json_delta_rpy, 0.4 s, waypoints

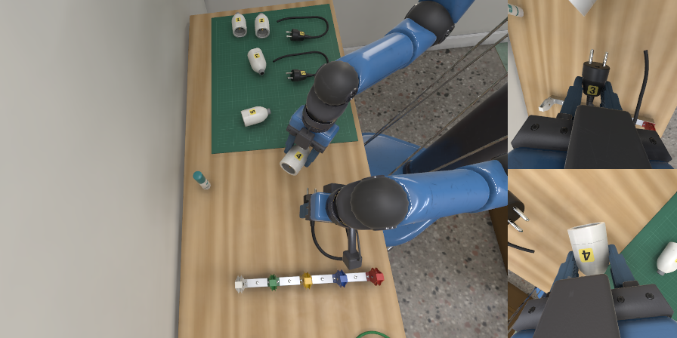R 493 78 127, 25 17 -95, 75 -66 8, 49. L 486 228 146, 29 -15 -95, -94 14 -31, 31. Base. Camera 572 339 752, 5 -35 -93, -99 9 -9

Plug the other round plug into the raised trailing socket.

{"right": {"position": {"x": -48.6, "y": 35.0, "z": 5.4}, "rotation": {"roll": -2.1, "pitch": -1.9, "yaw": 19.6}, "grip": 0.42}, "left": {"position": {"x": -17.5, "y": 16.0, "z": 2.5}, "rotation": {"roll": 3.3, "pitch": -1.1, "yaw": -8.3}, "grip": 0.00}}
